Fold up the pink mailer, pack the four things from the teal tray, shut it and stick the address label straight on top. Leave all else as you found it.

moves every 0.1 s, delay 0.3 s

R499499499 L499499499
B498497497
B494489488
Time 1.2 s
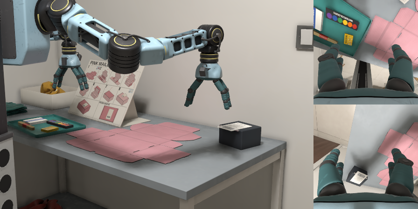C512 R542571594500600500406500533112t519434631i519566631m481566631r481434631e476527555 L408572692500600500594500467112t519566631i519434631m481434631r481566631e332522698

B488478475
L501499496 B481468463
B476459454
B472453448
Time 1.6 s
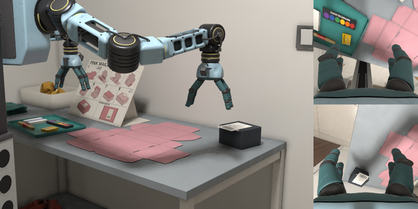C512 R543570588500600499407500536112t519434631i519566631m481566631r481434631e477527552 L412573690500600499593500464112t519566631i519434631m481434631r481566631e335522697

B470450444
B469450442
B470451443
B472454447
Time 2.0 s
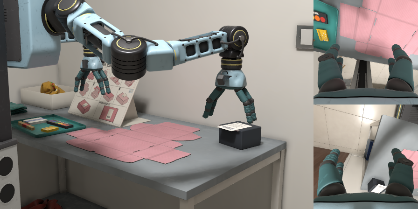C512 R554571544500600500413500549112t519434631i519566631m481566631r481434631e482527523 L439572664500600500587500451112t519566631i519434631m481434631r481566631e360522685

B476460455
B482468464
B488478475
B494489487
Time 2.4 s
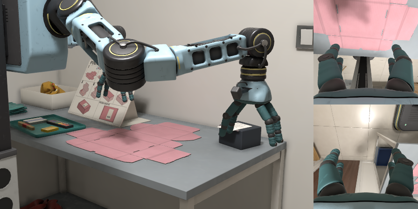C512 R557571494500600500422500563112t519434631i519566631m481566631r481434631e482527484 L463572631500600500578500437112t519566631i519434631m481434631r481566631e390522665

hold
hold
hold
hold
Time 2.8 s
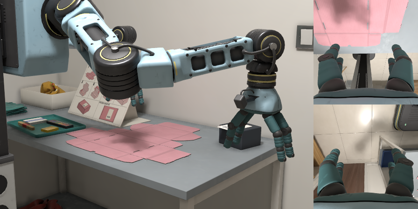C512 R556571475500600500426500567112t519434631i519566631m481566631r481434631e480527466 L471572618500600500574501433112t519566631i519434631m481434631r481566631e402522654

hold
hold
hold
hold
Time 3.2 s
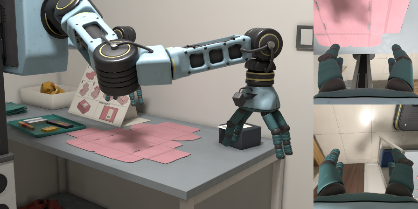C512 R556571476500600500426500567112t519434631i519566631m481566631r481434631e480527466 L471572619500600500574500433112t519566631i519434631m481434631r481566631e403522654

R498499501
R499504500e501504500 L499504499e502504499
R499510499e501510500 L499510499e502511499
R499518499e501519500 L499519499e501519499
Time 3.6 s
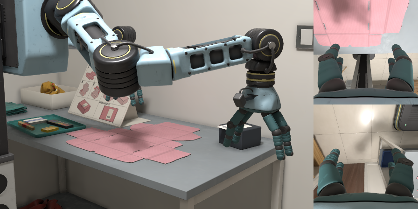C512 R556571476500600500426500567112t519434631i519566631m481566631r481434631e480527466 L471572619500600500574500433112t519566631i519434631m481434631r481566631e403522654

R499525500e501525501 L499526500e501526499
R498533500e500529501 L498533501e500530499
R498532500e500529501 L498532500e500530499
R498529500e500528500 L498530500e501528499
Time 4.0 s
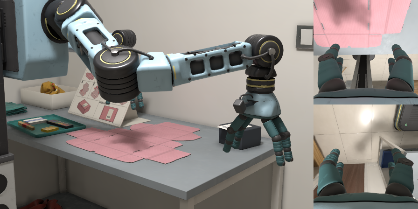C512 R556575476500600500426500567112t519434631i519566631m481566631r481434631e481530466 L471577618500600500574500433112t519566631i519434631m481434631r481566631e403525654

R498527500e501527500 L499528500e501528499
R499527500e501527500 L499527500e501528499
R499526500e501527501 L499526500e501528499
R499524500e501526501 L499525500e501526499
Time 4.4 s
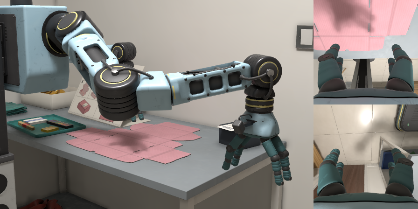C512 R556586476500600500426500567112t519434631i519566631m481566631r481434631e480539466 L471587619500600500574500433112t519566631i519434631m481434631r481566631e403534654

R498524500e501525500 L498525500e501525499
R498524500e501525500 L498525500e501525500
R498525500e501526500 L498525500e501526500
R499521500e502526500 L499522500e502525500
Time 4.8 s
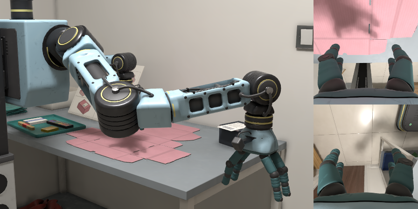C512 R556595476500600500426500567112t519434631i519566631m481566631r481434631e480548466 L471596619500600500574500433112t519566631i519434631m481434631r481566631e403544654

R499515500e502521500 L499515500e502520500
hold
hold
hold
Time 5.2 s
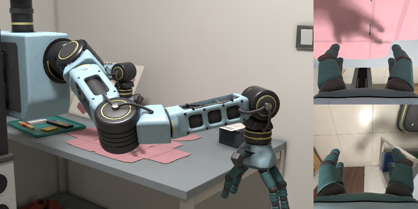C512 R556603476500600500426500567112t519434631i519566631m481566631r481434631e480557466 L471604619500600500574500433112t519566631i519434631m481434631r481566631e403552654

hold
hold
hold
hold
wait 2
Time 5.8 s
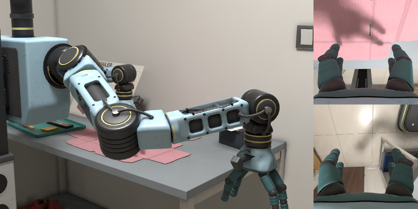C512 R556604476500600500426500567112t519434631i519566631m481566631r481434631e481560466 L471605619500600500574500433112t519566631i519434631m481434631r481566631e403555654

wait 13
R499496519501496491500t500509500i500491500m500491500r500509500 L495500502t500490500i500510500m500510500r500490500
R499493539502492482500t500512500i500488500m500488500r500512500 L491500505499500499500t500488500i500512500m500512500r500488500
R499488559502488473500t500511500i500489500m500489500r500511500 L486500509498500498500t500489500i500511500m500511500r500489500
R499484570503485468500t500511499i500490499m500490499r500510499 L483500512498500497500t500489500i500511500m500511500r500489500
R498481576503484465500t500511499i500489499m500489499r500511499 L481500513498500497500t500489499i500511500m500511500r500489500
R498480578504483463500t500511493i500489496m500489496r500511496 L480500514498500497500t500489494i500511496m500511496r500489496
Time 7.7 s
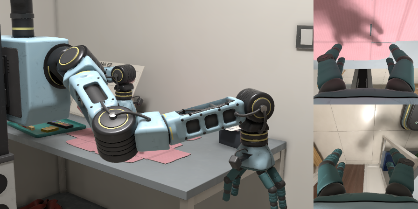C512 R556603481508600501424505565101t519442632i519559632m481559632r481441632e478562466 L470606619500600500574500433100t519558631i519441632m481441632r481559632e402555655

R496480578505482463500t500514486i500488489m500488489r500512489 L478500515497500498500t500488487i500511490m500511490r500489490
R495480579506481464500t500516483i500483482m500483482r500517482 L476499517497500497500t500484483i500515484m500515484r500485484
R493481579508480465500t500513486i500485484m500485484r500515484 L476499517497500497500t500487486i500515484m500515484r500485484
R491483579510478466500t500509491i500489488m500489488r500511488 L476500517497500497500t500490490i500512487m500512487r500488487
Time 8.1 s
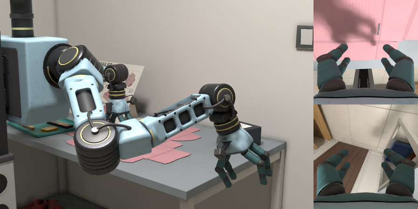C512 R557599501538592505421530553078t519454630i519548631m481548631r481452631e468570466 L465606623503600498574496433078t519546631i519452631m481452631r481548631e394556659

R489486579512476467500t500508495i500491492m500491492r500509492 L476500517497500497500t500492494i500509491m500509491r500491491
R486489579513474469500t500510498i500492496m500492496r500508496 L476500517497500497500t500491497i500508495m500508495r500492495
R482492578514472471500t500506499i500491498m500491498r500509498 L476500517497500497500t500492499i500509497m500509497r500491497
R479494577514470473500t500505499i500494499m500494499r500505499 L476501517497500497500i500508499m500508499r500492499
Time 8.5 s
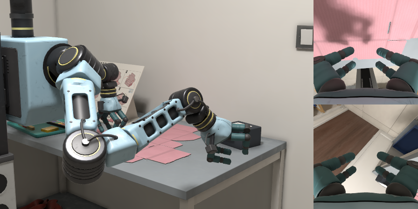C512 R556592530571566525430561538039t519473611i519528613m481528613r481472613e461576469 L457605629507600494574491433040t519527612i519471614m481471614r481529614e384556664

R474495575514467475500t500501499i500499499m500499499r500501499 L475501517497500498500t500495498i500504497m500504497r500496497
R469497572514465477500t500504499i500496498m500496498r500504498 L476501517497500497500t500499500i500503500m500503500r500497500
R463498569512462479500t500500501i500499500m500499500r500501500 L476501517497500497500t500497498i500505497m500505497r500495497
R458499565510460481500t500502499i500495498m500495498r500505498 L476502517497500497500t500501501i500501501m500501501r500499501
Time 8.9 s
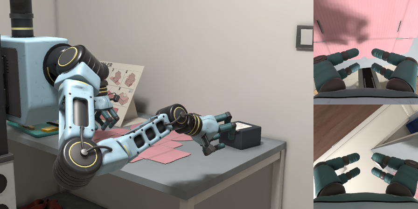C512 R552589557576535555443577529021t519482609i519519609m481519609r481481609e457581472 L449606634511599491573486433021t519518609i519481609m481481609r481519609e372556666

R454501559505457483500t500499501i500499501m500499501r500501501 L476502517497500497500
R451504552501456484500i500500501m500500501e581447508 L476503517497500497500
R449507543495456485500e582438517 L476503517498500497500
R450509534491456485500e575437527 L476503517497500497500
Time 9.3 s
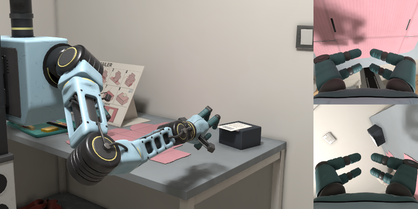C512 R540587581553509585454586520017t519484609i519517608m481517608r481483608e469576471 L442606640514598487573481434014t519515608i519485607m481485607r481515607e360555667

R453512524485458484500e560445530 L476503517497500497500
R458515516481460483500e544460530 L476503517497500497500
R461518509476462482500e530477527 L476503517497500497500
R463519506473464481500 L476503517497500497500
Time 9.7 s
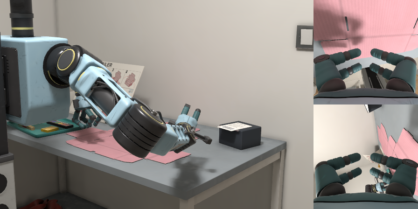C512 R522588598507504600465594498017t519483609i519517609m481517609r481483609e494560476 L434607645518597484572476435017t519516609i519484609m481484609r481516609e349553666

R463521506471467479500 L477503517497499497500
R464522506469470477500 L477504516
R463522505469472475500 L479503515498500497500
R463521503470474473500 L480503514498500497500
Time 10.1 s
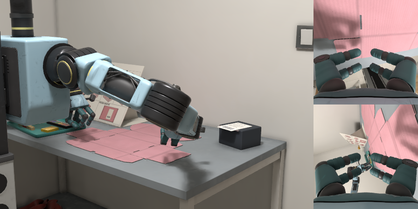C512 R507593604467528590491594468017t519483609i519517609m481517609r481483609e506551485 L427608651522596481571471436017t519516609i519484609m481484609r481516609e338549664

R462521498471476470500 L483502511
R463520494473477469500 L485502510498500498500
R468518491478481471500 L488501508
R475515490483485476500 L490501506
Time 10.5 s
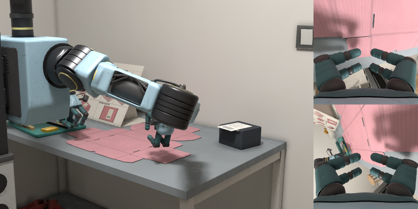C512 R493602605453564560529576442017t519483609i519517609m481517609r481483609e511553496 L420609656525594478570467437017t519516609i519484609m481484609r481516609e331546661

R485509492489490484500 L494501503
R492504495
hold
hold
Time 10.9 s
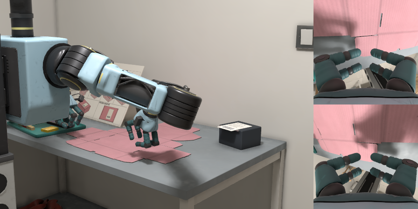C512 R483609602468590530564544437017t519483609i519517609m481517609r481483609e514557510 L415610659526594476569465437017t519516609i519484609m481484609r481516609e327544659

hold
hold
hold
L499499499
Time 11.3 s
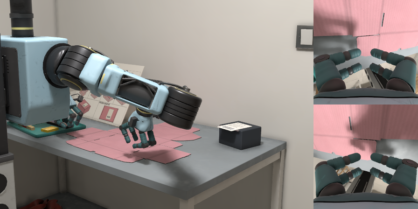C512 R481610601473593524569536438017t519483609i519517609m481517609r481483609e515558513 L415610660526594476570465437017t519516609i519484609m481484609r481516609e326544659

hold
R499499498 L499499498
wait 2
R500500499
hold
R500502499 L500502500
R500515500 L500515500
R500529501 L500529501
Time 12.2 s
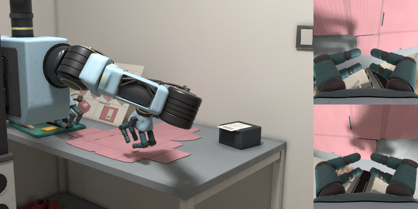C512 R481610600473593524569536438017t519483609i519517609m481517609r481483609e515558513 L415610660526594476570465437017t519516609i519484609m481484609r481516609e326543659

R501533501 L500533501
R501528501 L500529501
R500520499 L500521500500500499500
R500513499 L499514499
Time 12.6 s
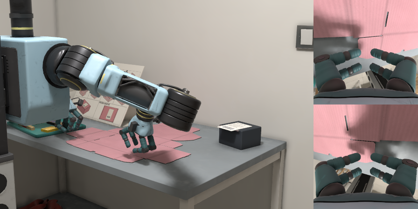C512 R481616601473593524569536438017t519483609i519517609m481517609r481483609e514559513 L415616660526594476570465437017t519516609i519484609m481484609r481516609e327545659

R500508499 L499508499
hold
R499501499
hold
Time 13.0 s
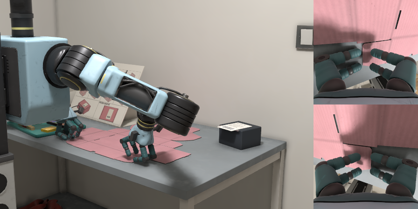C512 R481622601473593524569536438017t519483609i519517609m481517609r481483609e513562514 L415623660527593476569464438017t519516609i519484609m481484609r481516609e328548659

Li500499501m500499501
hold
R500500499 L500501499
R500501500 L500502499i500498501
Li500498502m500498502
R500501500
hold
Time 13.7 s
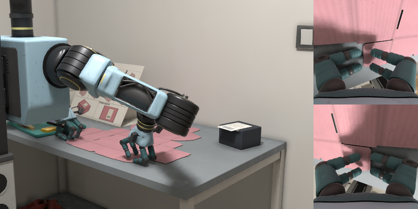C512 R481623601473593524569536438017t519483609i519517609m481517609r481483609e513562514 L415624660527593476569464438016t519516609i519484608m481484608r481516609e329548659

hold
R497501502 L503502497i500497502m500497503
R495501504 L505503495i500497503
R493501505 L506503493
R494500504 L506502494i500497503m500497503
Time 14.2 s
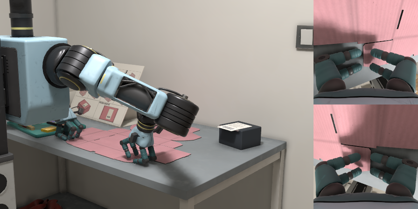C512 R481623601473593524569536438017t519483609i519517609m481517609r481483609e513562514 L415624660527593476569464437016t519516609i519484608m481484608r481516609e329548659

R496497503501500500500 L504500495499500499500
R497495502502500502500 L504497495498500498500m500497503
R497492502503500503500 L503495496497500497500m500498503
R497490501504500504500i500497500 L503492496496500496500i500500502m500500503
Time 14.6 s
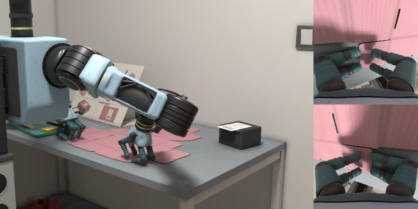C512 R480623602473593524569536438018t519483609i519517609m481517609r481483609e513563515 L416623659527594477569465437017t519516609i519483609m481483608r481516609e330549660

R497487501505500505500i500496499m500496499 L502489496495500495500i500502501
R497486500505500506500 L503487495494500494500i500503500m500503500
R500489496i500495498m500495498 L505489491495500495500i500505498m500506498
R503493489503499503500i500494498m500494498 L509493484i500507497m500507497
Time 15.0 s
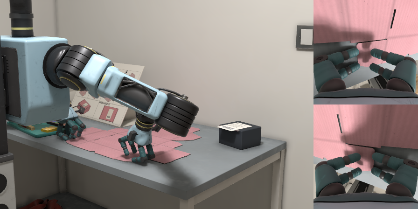C512 R479622603471592526568539438021t519483609i519520610m481520610r481483609e513562514 L417622659529592475569462438021t519516609i519479611m481479611r481516609e329548660

R509496480502499502500 L514495475498500497500i500508496m500508496
R513497473502499502500i500494498m500494498 L519496467i500508495m500509495
R514497469502500503500i500494498m500494498 L521496463498500497500i500509495m500509495
R513496470503500503500i500494498m500495498 L521495463497500497500m500509496
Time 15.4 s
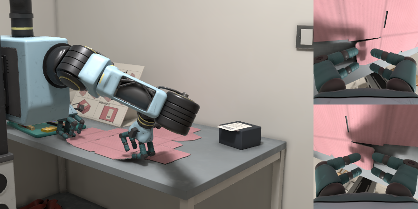C512 R480618601467590530566545440020t519483609i519519610m481519610r481483609e513560510 L418619657533589470567455441022t519516609i519478612m481478613r481516609e327547659

R508495479503500503500m500495498 L517494470496500496500i500508496m500509496
R504493488504500504500i500497499m500497499 L513493480496500496500i500506498m500506498
R500488496505500506500i500502501m500502501 L508488489495500494500i500499501m500499501
R495484502506500507500i500503501m500503501 L507484491494500493500i500496502m500496502
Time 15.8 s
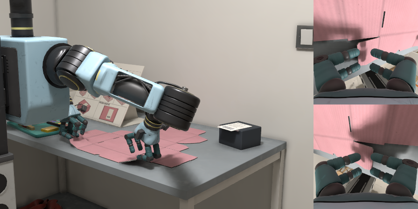C512 R485616592465588532565548441017t519483609i519516609m481516609r481483609e512555500 L423617647536588469566453441018t519516609i519482609m481482609r481516609e330549660

R491482506506500507500i500503501m500503501 L508482491493500492500
R488483509506500507500 L510482489494500493500
R486484511506500507500 L512484488494500494500
R485486513505500506500i500501500 L514486486495500494500
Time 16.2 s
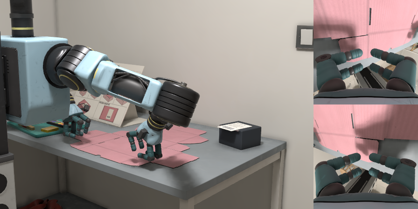C512 R485613590460584536562554444015t519483609i519515609m481515608r481483609e511551495 L427614642541584464563446444015t519517609i519486608m481486608r481516609e330550660

R483489514504500504500 L516489485
R482491515 L517492483498500497500
R481494516502500501500 L519494482e517508506
R480497517501500501500 L519497481499500499500e519509506
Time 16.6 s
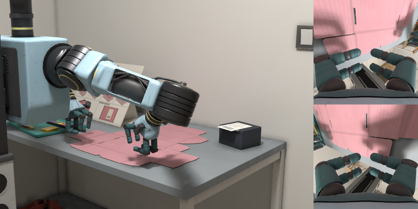C512 R481608593453578542558562448017t519483609i519516609m481516609r481483609e511552495 L431608638546578458558438448017t519517609i519483609m481484609r481516609e331550660

R478500518501500501500 L521499480499500499500e521510506
R477503519501500501500 L521503480
R478506519 L519505481499500499500
R479510518501500501500 L516507483499500499500
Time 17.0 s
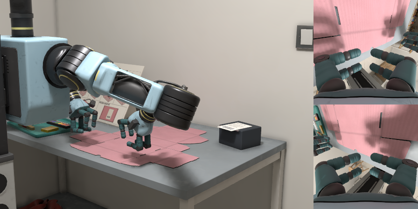C512 R475606599452576543557565449017t519483609i519517609m481516609r481483609e512555500 L438606632548576457557435449017t519516609i519483609m481484609r481516609e336553662

R480514517501500501500 L513508486
R482518515e498514520 L511508489500500499500
R484520513498500497500 L508508491500500499500
R488519510496500494500 L507508493
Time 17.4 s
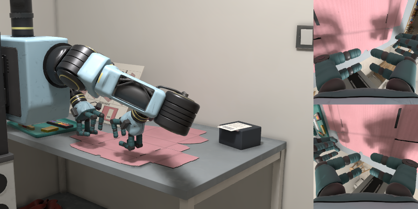C512 R468607605451575544556566450017t519483609i519517609m481516609r481483609e512560507 L444608626549575456556434450017t519516609i519483609m481484609r481516609e343557663

R494510505497500495500 L506508493
R500499499500500499500 L506510493501500500500
R506487493503500503500 L507513493503500503500
R511480488504500504500 L507516492506500506500
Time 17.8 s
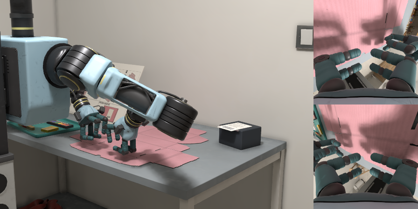C512 R462614610452577542557564449017t519483609i519517609m481516609r481483609e512565514 L448610623549575456556434450017t519516609i519483609m481484609r481516609e346560663

R516479485 L506517493507500508500
R518481482 L505516494507500508500
R519485481500500500500 L503511496506500506500
R518489482 L502507498
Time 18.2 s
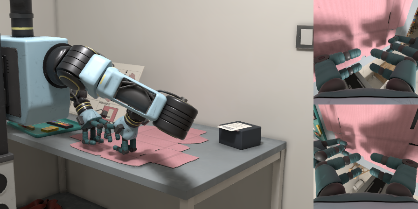C512 R464612609452576543557565449017t519483609i519517609m481516609r481483609e512563512 L450615621547577457557436448017t519516609i519483609m481484609r481516609e351563663

R513493487 L500503499
hold
hold
hold
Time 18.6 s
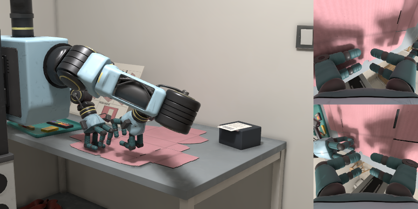C512 R470606603451575544556566450017t519483609i519517609m481516609r481483609e513558505 L452619620541583463562445444017t519517609i519483609m481484609r481516609e356565663

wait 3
L499500500
hold
hold
R505491494 L494486504495500494500
R512482490499500499500 L488473509491500490500
R520477489498500498500 L479463517491500490500
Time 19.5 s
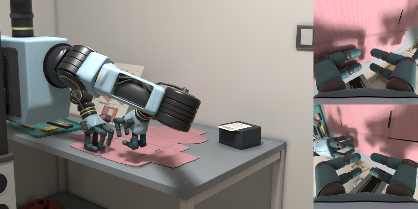C512 R472605602451575544556566450017t519483609i519517609m481516609r481483609e513556503 L452620620541584463562445444017t519517609i519483609m481484609r481516609e357565663

R527479494496500496500 L472460524
R536489503494500494500 L468460529
R544498512492500491500 L467463533500500500500
R549505518491500489500 L476472540503500504500
